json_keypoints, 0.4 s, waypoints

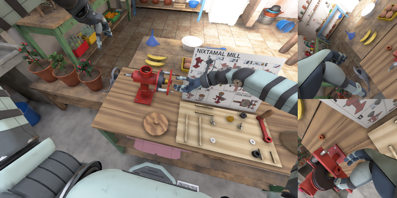R 551 -27 173, 1 100 -2, 3 -2 -100, 46, tips 12 10 104, 20 69 105, 5 69 105, -8 34 55. L 556 307 345, 0 0 -100, -100 0 0, 81, tips 13 10 103, 18 -89 104, 3 -89 105, -11 -90 102. Base. Camera 126 18 607, 56 13 -82, 23 -97 0
{"right": {"points": [550.5, -147.2, 175.1, 550.2, -26.7, 206.2, 552.0, -27.8, 140.2], "thumb": [12.3, 10.0, 104.1], "index": [19.7, 68.7, 105.1], "middle": [4.8, 68.6, 104.9], "ring": [-8.2, 34.1, 55.2]}, "left": {"points": [556.3, 307.2, 465.3, 506.0, 307.0, 345.3, 606.6, 306.6, 345.3], "thumb": [12.6, 10.3, 103.3], "index": [17.7, -89.0, 104.3], "middle": [3.4, -89.5, 105.3], "ring": [-10.6, -90.1, 102.1]}, "base": [0.0, 0.0, 0.000]}

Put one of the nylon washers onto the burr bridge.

{"right": {"points": [549.8, -172.1, 175.2, 549.4, -51.6, 206.5, 551.2, -52.6, 140.2], "thumb": [12.4, 10.2, 104.6], "index": [19.8, 68.8, 104.9], "middle": [4.8, 68.9, 105.0], "ring": [-8.2, 34.0, 54.7]}, "left": {"points": [556.0, 306.0, 465.9, 505.7, 305.8, 345.8, 606.3, 305.5, 345.9]}, "base": [0.0, -0.1, 0.000]}
